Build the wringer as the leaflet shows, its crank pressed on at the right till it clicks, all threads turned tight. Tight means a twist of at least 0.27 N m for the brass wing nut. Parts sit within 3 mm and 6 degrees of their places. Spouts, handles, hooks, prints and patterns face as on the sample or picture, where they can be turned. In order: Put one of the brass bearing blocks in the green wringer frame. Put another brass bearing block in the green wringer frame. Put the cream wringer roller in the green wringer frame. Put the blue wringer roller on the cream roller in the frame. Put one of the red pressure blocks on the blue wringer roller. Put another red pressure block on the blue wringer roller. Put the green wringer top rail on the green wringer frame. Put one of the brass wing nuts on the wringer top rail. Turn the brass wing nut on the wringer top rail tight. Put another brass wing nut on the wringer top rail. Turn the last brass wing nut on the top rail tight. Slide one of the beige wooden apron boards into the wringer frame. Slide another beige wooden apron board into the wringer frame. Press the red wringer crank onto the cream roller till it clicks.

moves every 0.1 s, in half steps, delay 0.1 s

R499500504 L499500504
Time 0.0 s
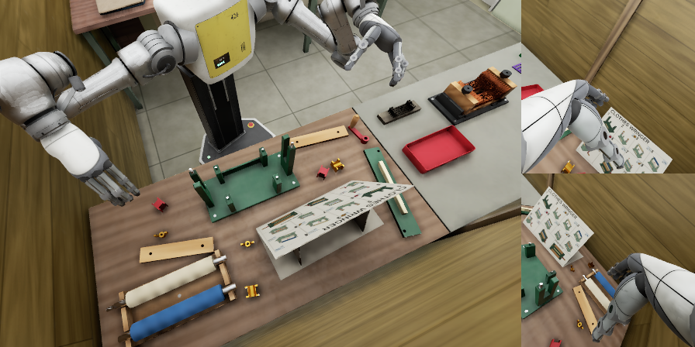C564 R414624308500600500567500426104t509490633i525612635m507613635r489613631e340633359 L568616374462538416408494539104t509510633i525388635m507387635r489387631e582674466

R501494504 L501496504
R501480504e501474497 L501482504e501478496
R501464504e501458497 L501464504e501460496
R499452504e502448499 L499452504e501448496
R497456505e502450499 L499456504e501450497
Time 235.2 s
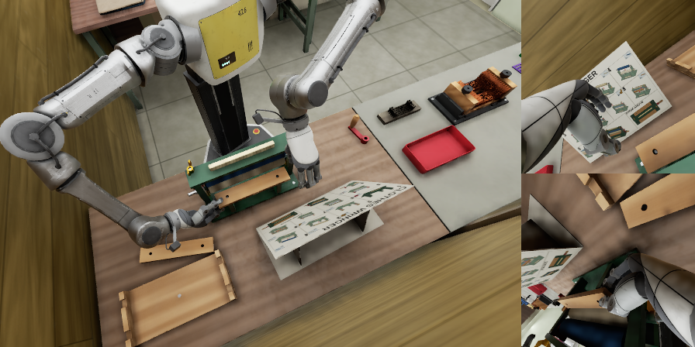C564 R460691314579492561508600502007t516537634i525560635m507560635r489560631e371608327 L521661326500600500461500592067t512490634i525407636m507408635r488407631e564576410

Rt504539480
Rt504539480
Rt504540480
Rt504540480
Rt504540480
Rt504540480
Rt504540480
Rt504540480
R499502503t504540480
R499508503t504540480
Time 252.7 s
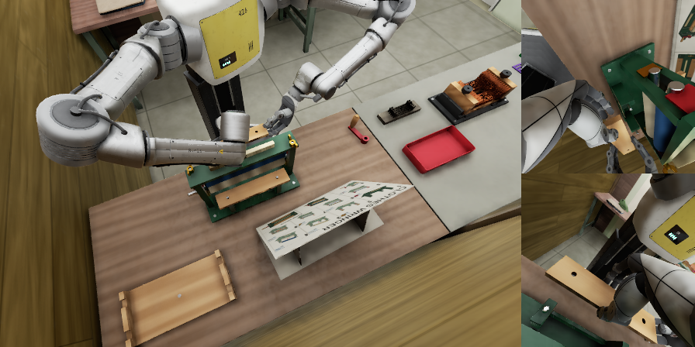C564 R466681368501600500461500592045t514520634i525581635m506581635r489581631e413590315 L499683381420500440500400500029t515472634i525427635m506427635r488426631e605628456

R499500503t503542486 Le496500487
Rt503542486
Rt503542486
Rt503542486 Lt501496500i500503500m500503500r500503500
Rt503542486m500487496 L497502503t501494500i500505500m500505500r500505500
Rt503542486 Lm500505500r500505500
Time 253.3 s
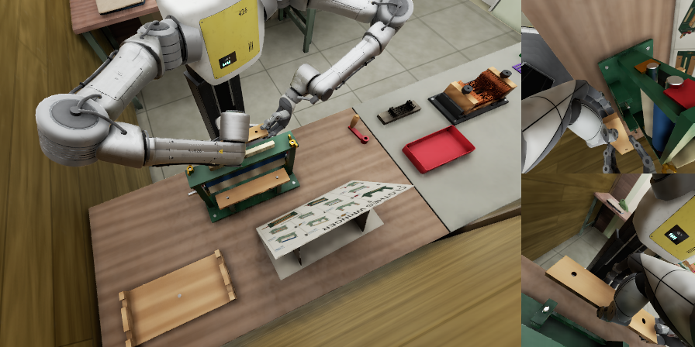C564 R466681368501600500461500592045t514520634i525581635m506581635r489581631e413590315 L497683379420500439500400500027t515471634i525427635m506428635r488427631e604631453

Rt503542486 Lt501495500i500505500m500505500r500505500
Rt503542486 Lt501495500i500505500m500505500r500505500
Rt503542486 Lt501495500i500505500m500505500r500505500
Rt503542486 Lt501495500i500505500m500506500r500505500
Rt503542486 Lt500500499i500505500m500500499r500505500
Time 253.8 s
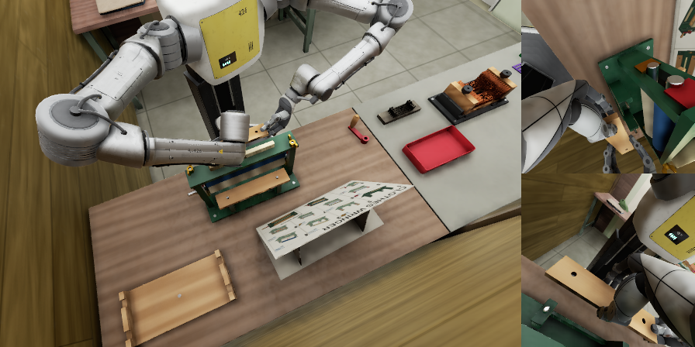C564 R466681368501600500461500592045t514520634i525581635m506581635r489581631e413590315 L497683379420500439500400500011t516463635i525436635m506436636r488435632e604631453

Rt503542485 Lt501492498i500503499m500502499r500506500
Rt503542485 Lt503476491i498510496m500506497r500504499
Rt503542485 Lt505461482i497517492m500511495r500506497
Rt503542485 Lt506458478i497521490m499512494r501508497
Rt503542485 Lt505459479i497522490m499513494
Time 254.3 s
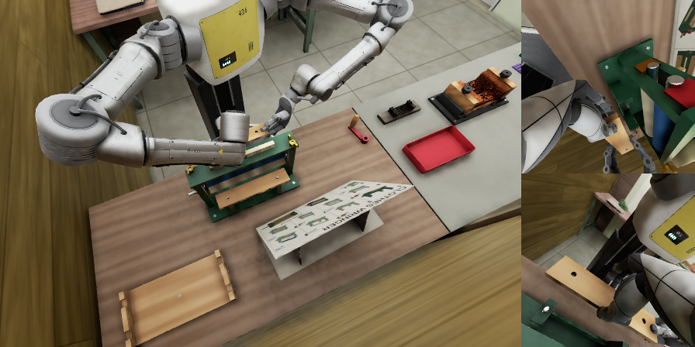C564 R466681368501600500461500592045t514520634i525581635m506581635r489581631e413590315 L497683380420500439500400500007t517461634i525438635m507438635r488438632e604631453

Rt503542486 Lt505459478i494520490
Rt503542486 Lt506459478r500508497
Rt503542485 Lt505460478i497521490
Rt503542485 Lt506459478
Rt503542485 Lt506459479
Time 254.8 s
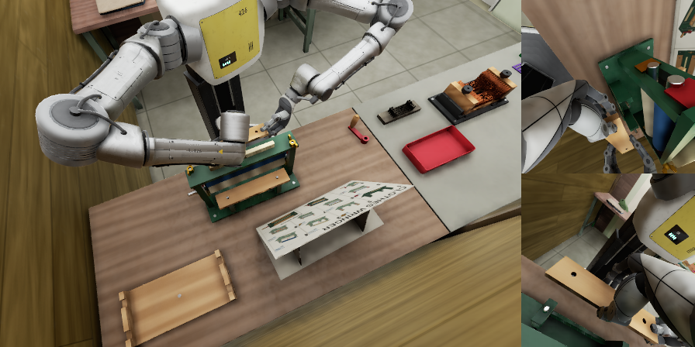C564 R466681368501600500461500592045t514520634i525581635m506581635r489581631e413590315 L497683380420500440500400500006t516462634i530440635m507439635r489439632e604631453

Rt503542485 Lt506459478
Rt503542485 L501502502t506459478
Rt503542485 Lt506459478
Rt503542485 Lt506459478r500508496
Rt503542485 Lt507459478
Rt503542485 Lt507459479i492521490m499511495
Rt502534490i498480495m500490497r500495499 Lt507459479r500507497
Rt500514498i499492499m500496499r500498500 Lt507459478
Rt500499500i501500500m500501500r500501500 Lt507459478m499512494
Ri500501500 Lt507459478
Ri500501500m500501500r500501500 Lt507459478i494522489
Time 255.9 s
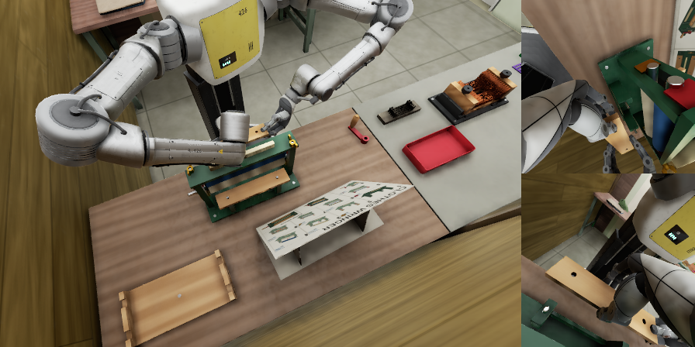C564 R466681368501600500461500592046t513519634i524581635m506581635r489581631e413590315 L497683379420500439500400500007t517462634i527439635m507439635r489439632e604631453

Rt500501500i500501500m500501500r500501500 Lt507459478
Rt500499500i500503500m500503500r500503500 Lt507459478
Rt499494500i500507500m500506500r500506500 Lt507459479i499522490
Rt499492500i500509500m500509500r500509500 Lt507459478m500511495r500504499
Rt499493500i500508500m500509500r500509500 Lt507459478r500503499
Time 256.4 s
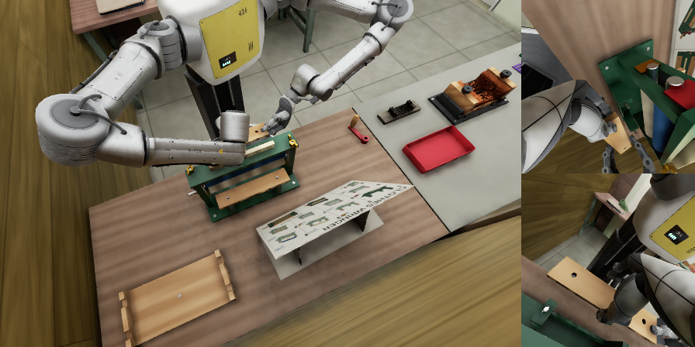C564 R466681368501600500461500592054t513515634i525586635m506586635r489585631e413590315 L497683379421500439500400500006t517461634i521438635m506439635r489442630e604631453

Rm500505500r500505500 Lt507459478
Rt500499500i500501500m500501500r500501500 Lt507459478r500503499
Ri500499500m500498500 Lt506459478
R499492503 Lt506459478
R499482503i500499500m500499500 Lt506459478
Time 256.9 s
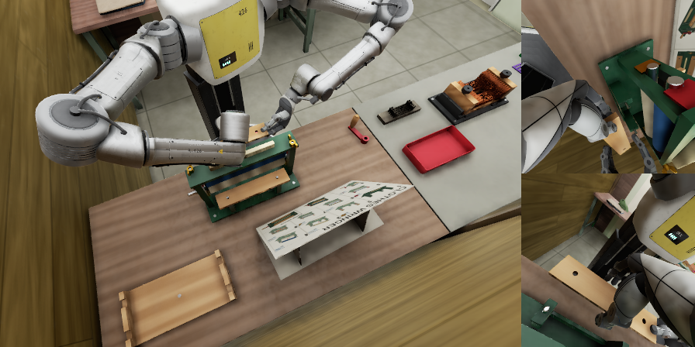C564 R466681368501600500461500592068t512509634i525593635m506593635r489593631e413590315 L497683379420500439500400500006t517461634i521438635m506439635r489442631e604631453

R499468503 Lt506459478
R499462504 Lt506459479
R501464504 Lt506459479
R501472502 Lt506459478
R501484502 Lt506459479
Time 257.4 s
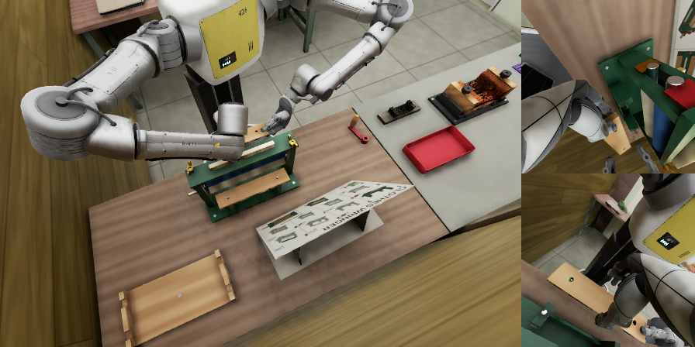C564 R466673368501600500461500592067t512509634i525593635m506592635r489593631e410586316 L497683379420500439500400500006t517461634i521438635m506439635r489442631e604631453

R499494503 Lt505459479
Lt505459479
Lt505459479
R499502503 Lt505459479
R487496498 L503504495496498499500t505459479
R470490493 L507506483493498498500t505460479
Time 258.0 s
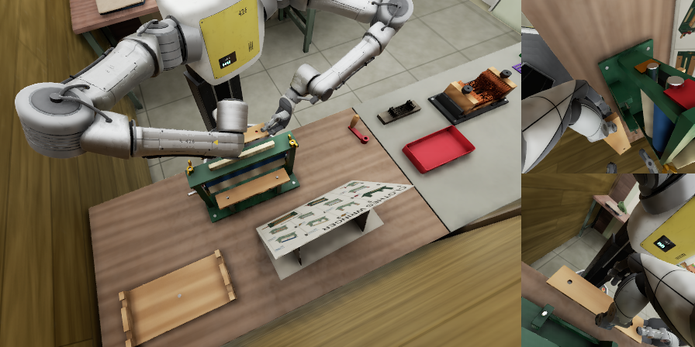C564 R466671368501600500461500592067t512509634i525593635m506592635r489593631e409585317 L497683379420500439500400500006t517461634i521438635m506439635r489442631e604631453

R444480485e429486521 L510510473489498499500t505460478i500523489
R421472478 L512510467487498498500t504459479
R410468475 L512512465485496499500t504460479i498522490r500504498
R410468475 L512512465487496498500t504459478i495518492r500507497
R428474479 L513510470487496498500t505459478i494517492e496510493
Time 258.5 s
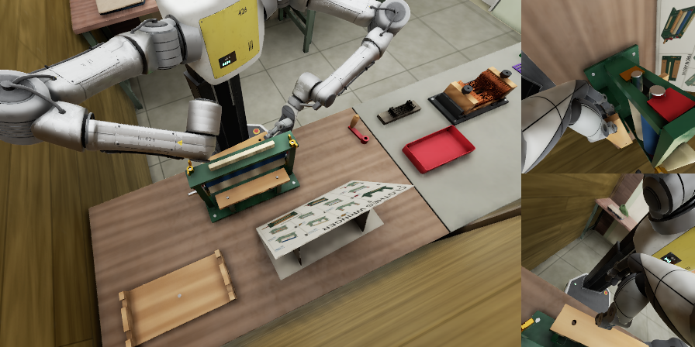C564 R448664362502600500461500592067t512509634i525593635m506592635r489593631e388583323 L500685371422495438498401510007t516462634i527439635m507439635r489439632e603635453

R451482485 L511508477489498499500t505459478r500506497e497502492
R477492493 L508506487494498500500t505459478i495519491e499502496
L504504494t505459478i498521490
R499502503 Lt505459478r500503499
Lt505460479i497521491
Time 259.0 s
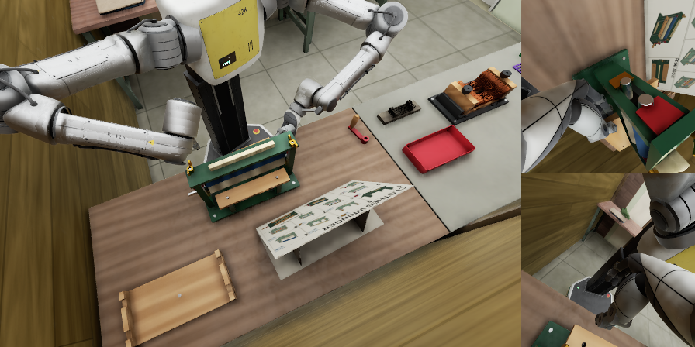C564 R440661359501600500461500592067t512509634i525593635m506592635r489593631e373585331 L502687366423492437497401516006t517461634i527439635m507439635r489439631e602637452

L499500503t505459478i493517492r500506497
Lt505459478i491515493r500507497
Lt505458478i492516493
R501500504 Lt505459478i497521490r500503499
Lt505460479i497522490
